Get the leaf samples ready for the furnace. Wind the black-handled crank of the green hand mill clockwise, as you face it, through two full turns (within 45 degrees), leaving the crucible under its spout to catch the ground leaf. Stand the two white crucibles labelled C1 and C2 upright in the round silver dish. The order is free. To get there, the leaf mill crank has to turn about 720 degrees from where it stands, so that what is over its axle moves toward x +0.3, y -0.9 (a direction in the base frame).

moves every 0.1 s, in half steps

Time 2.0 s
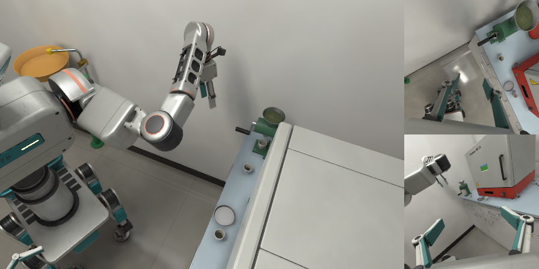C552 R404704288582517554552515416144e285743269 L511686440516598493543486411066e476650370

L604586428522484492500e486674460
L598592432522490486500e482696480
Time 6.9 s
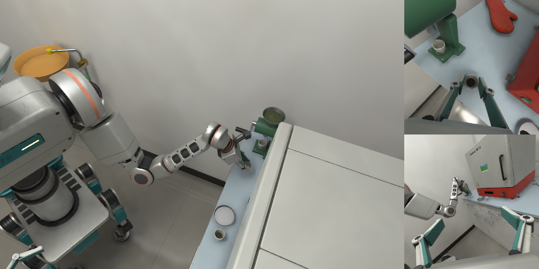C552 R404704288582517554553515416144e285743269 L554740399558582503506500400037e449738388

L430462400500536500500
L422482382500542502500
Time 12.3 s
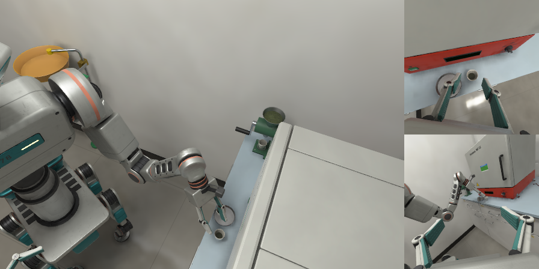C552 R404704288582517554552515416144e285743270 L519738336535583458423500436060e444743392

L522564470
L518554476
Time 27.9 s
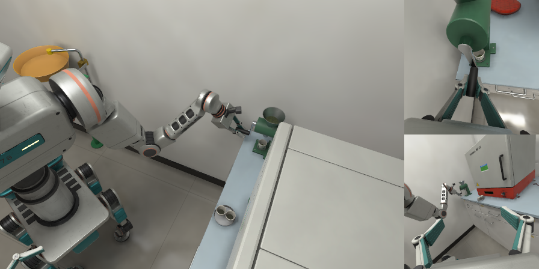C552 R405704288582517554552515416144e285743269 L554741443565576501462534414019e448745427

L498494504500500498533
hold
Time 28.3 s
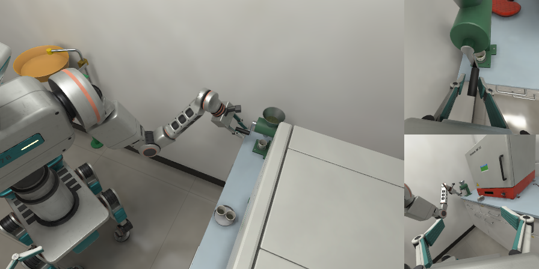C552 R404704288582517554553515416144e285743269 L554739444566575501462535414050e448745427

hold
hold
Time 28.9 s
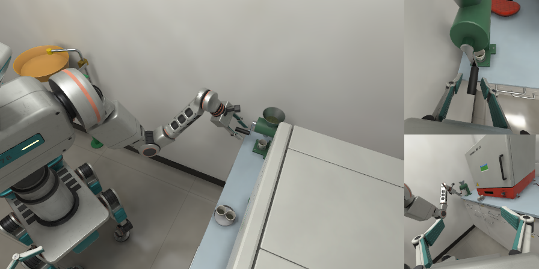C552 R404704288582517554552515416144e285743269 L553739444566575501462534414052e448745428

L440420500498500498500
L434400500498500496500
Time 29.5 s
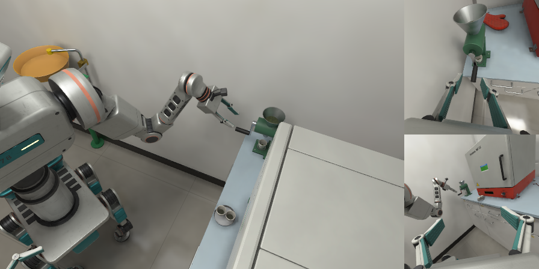C552 R404704288582517554553515416144e285743269 L539716444570571499464535414052e449741445

L468422500
L480452500498502496500
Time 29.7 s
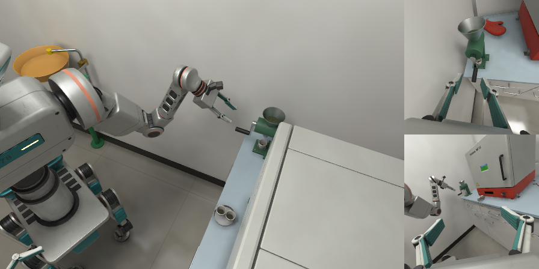C552 R404704288582517555553515416144e285743269 L536709444572570498464535413052e450738450

hold
hold
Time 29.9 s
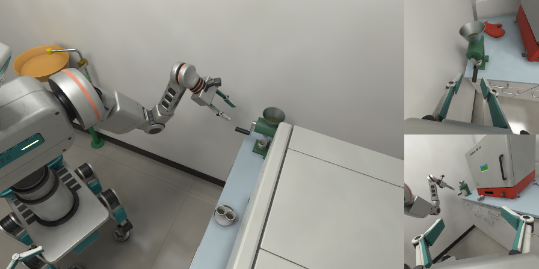C552 R404704288582517554553515416144e285743269 L535706444572569498464535413052e451737453

hold
hold
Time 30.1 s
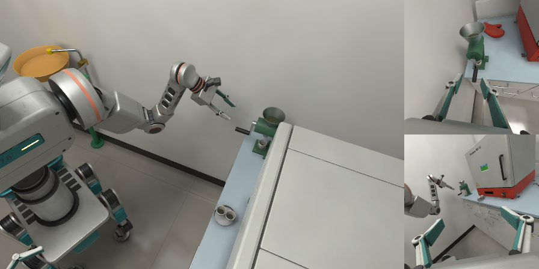C552 R404704288582517554553515416144e285743269 L534706444572569498464535413052e451737453

hold
hold
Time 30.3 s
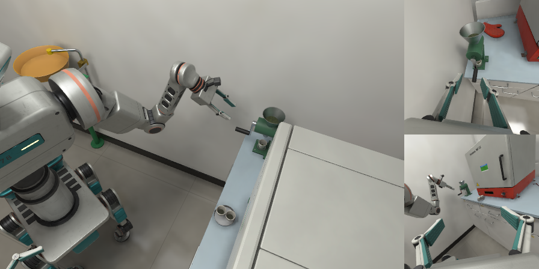C552 R404704288582517554553515416144e285743269 L534706444572569498464535413052e451736453

hold
hold
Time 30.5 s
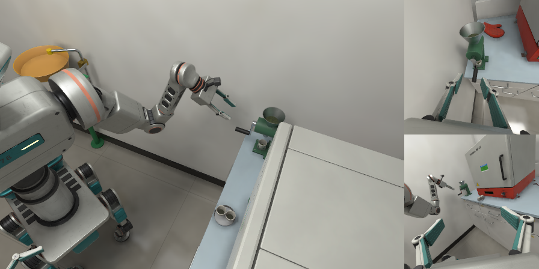C552 R404704288582517554553515416144e285743269 L534706444572569498464535413052e451736453

hold
hold
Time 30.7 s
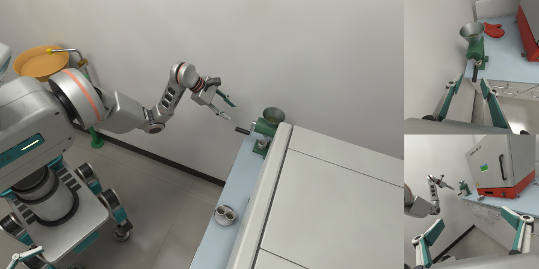C552 R404704288582517554553515416144e285743269 L534706444572569498464535413052e451736453

done
